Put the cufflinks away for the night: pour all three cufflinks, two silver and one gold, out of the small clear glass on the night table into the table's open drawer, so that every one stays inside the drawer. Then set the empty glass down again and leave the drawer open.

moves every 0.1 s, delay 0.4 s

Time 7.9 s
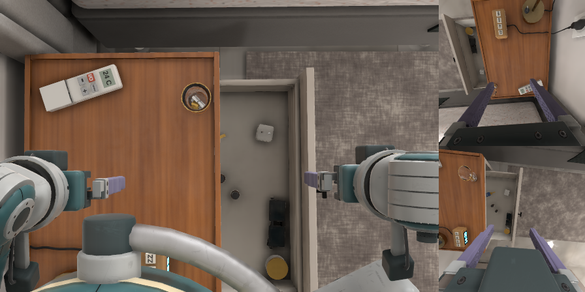C588 R542644246500600500600500501080e597592238 L455638244500600500400500499080e440601196

hold
L504506501501505500500
L510515504502513501500e498500495
L516525506504523502500
L520532508506529503500
L522536508508533504500
L523536508509534505500
L523535509510535507500
L522533510510534508500
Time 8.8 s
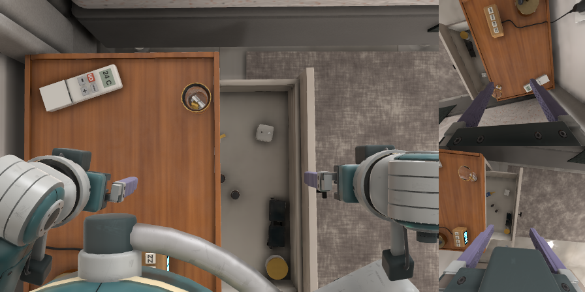C588 R542644246500600500600500501080e597592238 L460646246498600505403497524080e439602195

L521532509510533509500
L520531509510533511500
L520530508510532513500
L519529508509531514500
L518528508509531515500
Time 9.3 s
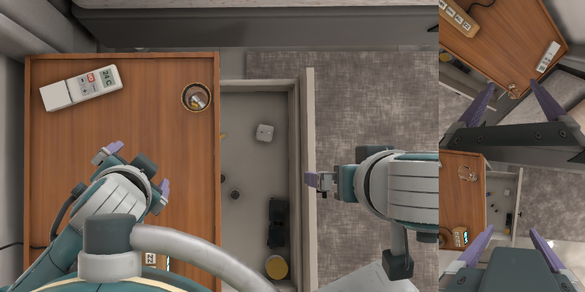C588 R542644246500600500600500501080e597592238 L470662251494598521429481568080e440606194

L517526509509530516500
L517525508509530518500
L516523508510529519500
L515522508509528520500
L514521507509527522500
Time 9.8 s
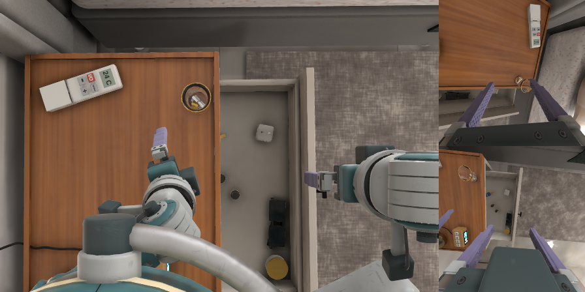C588 R542644246500600500600500501080e597592238 L479676255488591540480458589080e443615196

L513519507509526523500
L513518507509525524500
L511516507509524525500
L511514506509523527500
L509512505508521527500
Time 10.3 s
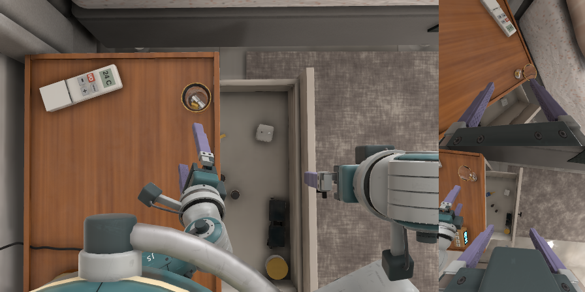C588 R542644246500600500600500501080e597592238 L487688258483579559537449578080e449625198

L509511505508519528500
L507508504507517526500
L506505503506514524500
L503503502505511520500
L502502502504508517500
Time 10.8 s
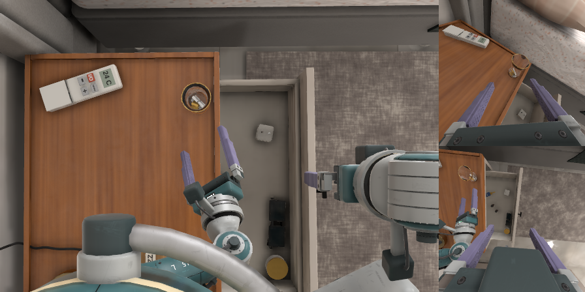C588 R542644246500600500600500501080e597592238 L492695262478560577582468548080e456634199

L500501501503505511500
hold
L499500500500501501500
hold
L500500500500500500500
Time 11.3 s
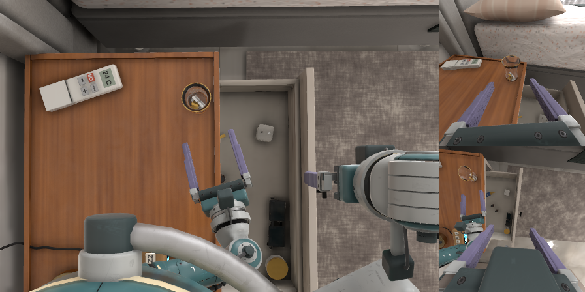C588 R542644246500600500600500501080e597592238 L494697263476545586596498528080e463639201

L500501502
L498506509502500501500
L495511518504500501500
L492515528507500502500
L490515534510500502500
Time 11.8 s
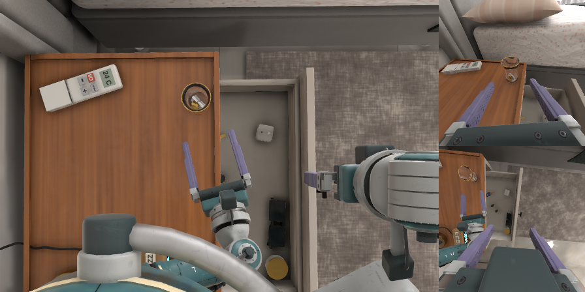C588 R542644246500600500600500501080e597592238 L494697263476544587596500527080e463640201

L490514536510500503500
L491511534508500502500
L492507530505500501500
L493505525
L494504520
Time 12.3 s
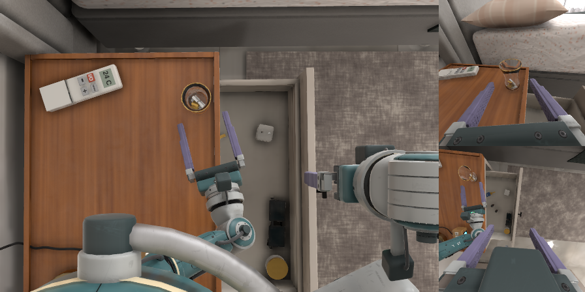C588 R542644246500600500600500501080e597592238 L490703274474533591596500527080e470642203

L496503515
L498501509
hold
hold
hold
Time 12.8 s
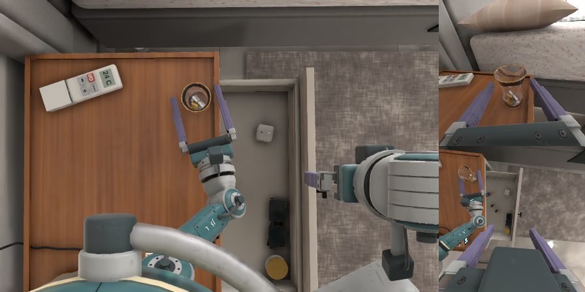C588 R542644246500600500600500501080e597592238 L487706287474527593596500527080e480645207

L500500500500500500460
L500500500500500500460
L500500500500500500460
hold
hold
L500500500500500500465
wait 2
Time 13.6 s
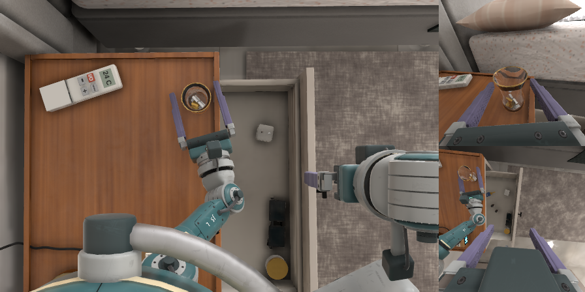C588 R542644246500600500600500501080e597592238 L486706289474527593596500527080e482645208

hold
hold
hold
L500501500500500500494
hold
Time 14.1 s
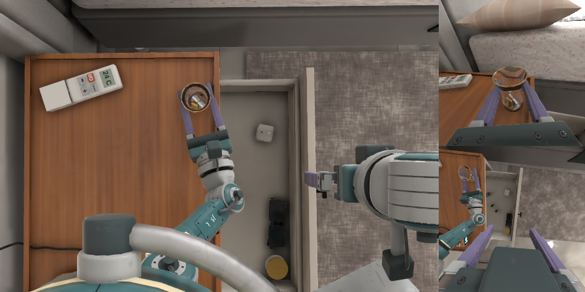C588 R542644246500600500600500501080e597592238 L486706289474527593596500527044e482645208

hold
L500499500
L500493499
L501485498e482491504
L503473494
L508465487
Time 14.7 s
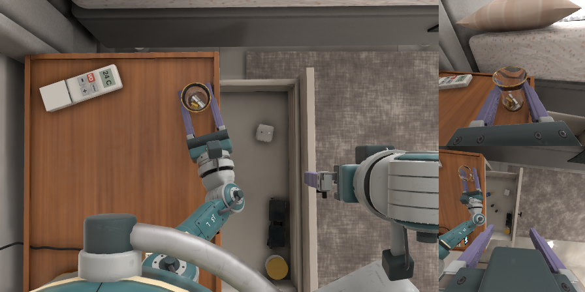C588 R542644246500600500600500501080e597592238 L486706289474527593596500527044e482645208

L516468472500500498500
L523477458500500496500
L528490450501500491500
L530496448502499486500
L531500449502497482500
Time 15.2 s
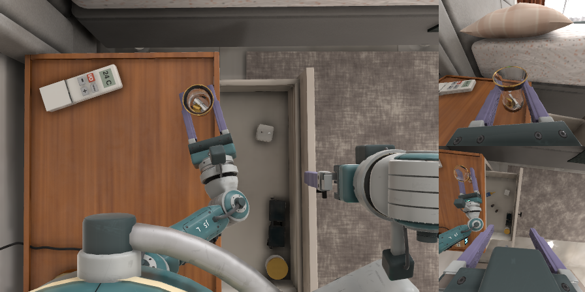C588 R542644246500600500600500501080e597592238 L489696285474528592596500527044e472640208

L531501449502496480500
L531501448502495479500e513516479
L531502447502495478500e515515478
L531505448502495476500e518516476
L530511450502494475500e521516472
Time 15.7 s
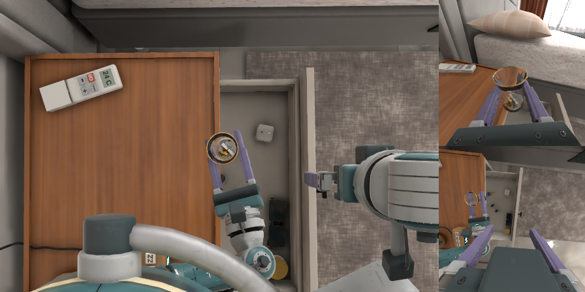C588 R542644246500600500600500501080e597592238 L502692261478532592594480529044e468643200

L527521455502493475500e524515472
L522531462502493476500
L515538473501493478500
L509539484501493480500
L504534493501494483500
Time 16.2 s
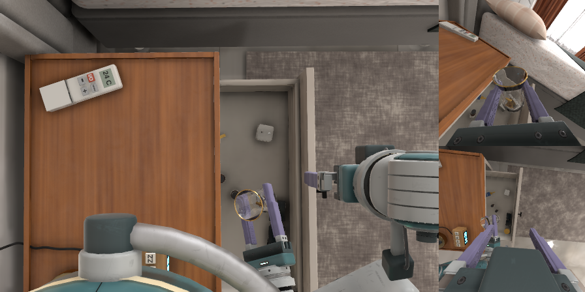C588 R542644246500600500600500501080e597592238 L517695236483536592576445535044e475650189

L502528497500495486500
L500517499500497492500
hold
hold
L500500500499500500500
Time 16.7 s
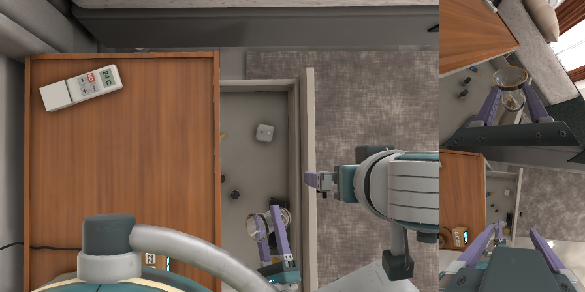C588 R542644246500600500600500501080e597592238 L523713226486537592547421540044e489655178

hold
hold
R500502500 L500501500
R500507500e500507500 L500507500e500507501
R500515500e500515500 L500515499e500515501
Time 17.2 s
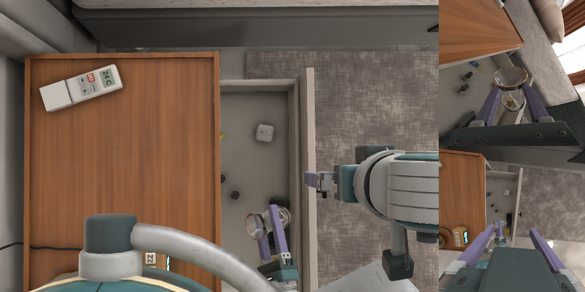C588 R542644246500600500600500501080e597592238 L523715226486538591544420541044e490655178

R500523500e500523500 L500523500e501522501
R500528500e500526500 L500528500e504523499
R500527500e500525500 L500527500e503523499
R500524500e500523500 L500524499e501523500
R500523500e500522500 L500523500e499523500
R500523500e500523500 L500523500e500523500
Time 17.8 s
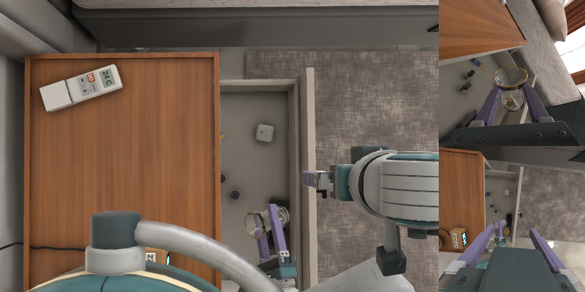C588 R542649246500600500600500501080e597597238 L523720226486539591545420541044e491660178

R500522500e500523500 L500522500e500523500
R500521500e500522500 L500521500e499522500
R500521500e500522500 L500521500e499522500
R500518500e500519500 L500518500e496522501
R500510500e500513500 Le495517501
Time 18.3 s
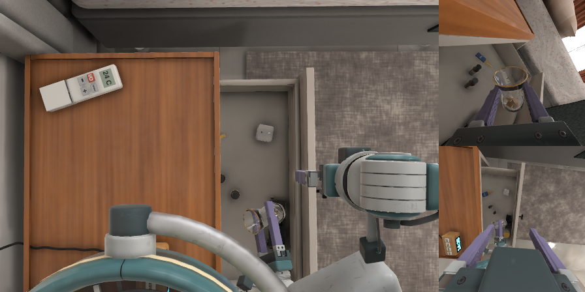C588 R542662246500600500600500501080e597609238 L523732226485538591545420541044e492671178

L500503500
hold
R500501500
hold
hold
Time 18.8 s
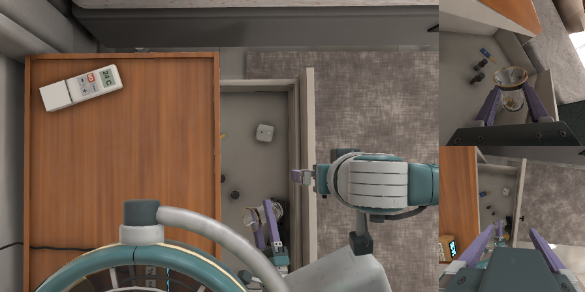C588 R542671246500600500600500501080e597619238 L523741226486539591545420541044e491682178

L500504500501497492500
L500508500503493483500
L500511500504490477500
L501511500503490475500
L500510500503490474500
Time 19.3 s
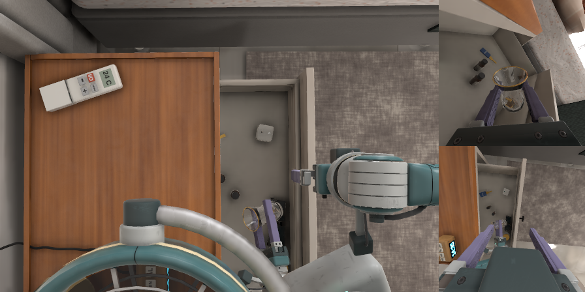C588 R542671246500600500600500501080e597619238 L523741226486539591544420541044e491682178

L500509500503489474500
L500508500503489474500
L500508500503489474500
L500507500504489474500
L500505500504489474500
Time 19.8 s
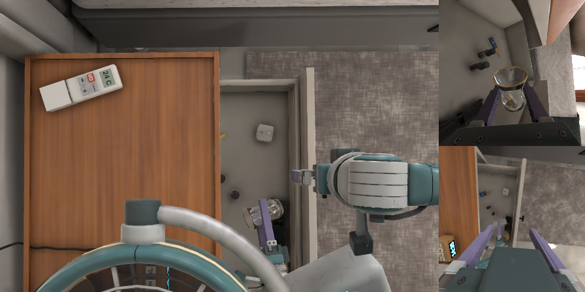C588 R542671246500600500600500501080e597619238 L523746226486538591508408539044e494682176

L500504500504489474500
L500503500503489474500
L500502500503489474500
L500501500503489474500
L500500500504489474500
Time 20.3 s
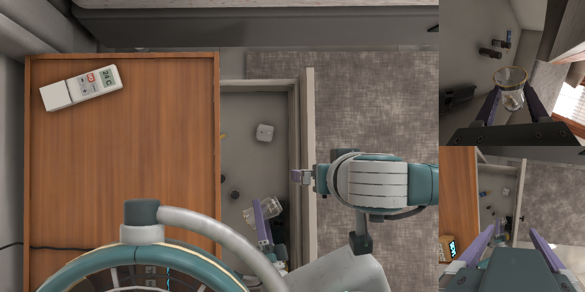C588 R542671246500600500600500501080e597619238 L523749226486538591462413530044e498682175

L500500500504489474500
L500500500504490475500
L500500500504491477500
L500500499503492479500
L501500499502493482500
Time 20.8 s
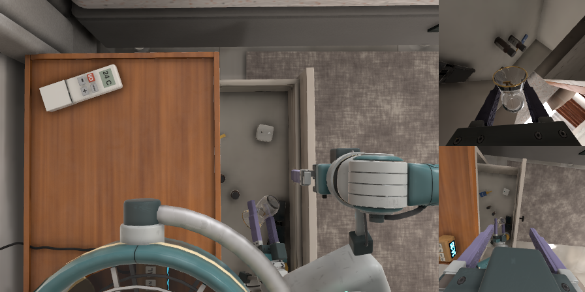C588 R542671246500600500600500501080e597619238 L523750226485539591424437515044e499682174

L500500500501495489500
hold
hold
hold
R500498500 L500498500e501498503
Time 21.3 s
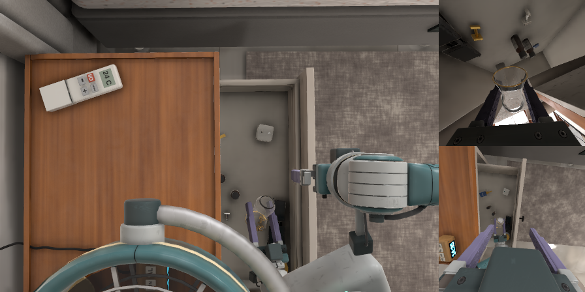C588 R542671246500600500600500501080e597619238 L523750226486538591405469499044e499682173

R500491500e500491500 L500491500e501491503
R500482500e500482500 L500482500e500482502
R500475501e500476500 L500474500e497477500
R500472500e500473500 L500471500e494476500
R500472500e499474500 L500472500e494477500
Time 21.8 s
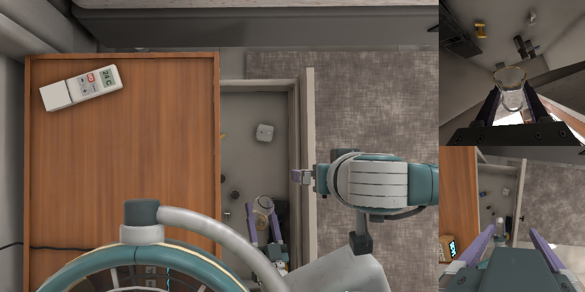C588 R542671246500600500600500501080e597619238 L523750226486539591404473496044e499682174

R500476500e500477500 L499476500e499477500
R500484500e500482500 L500484500e509478500
hold
hold
L500500500
